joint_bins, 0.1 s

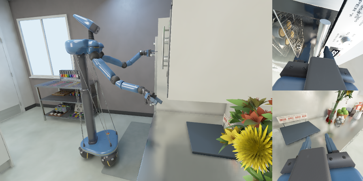R joints 38 42 42 -67 -23 55, 644 -745 228, 50 -84 -23, -80 -55 26, 50. L joints 8 58 69 63 -60 44, 833 173 582, 74 -67 0, 0 0 100, 46. Torso joints 830. Base. Camera 358 -1762 663, 10 95 -30, 99 -11 -2

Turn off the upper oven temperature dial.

128 129 126 126 128 130 135 132 128 136 122 124 119 126 128 128 128 128
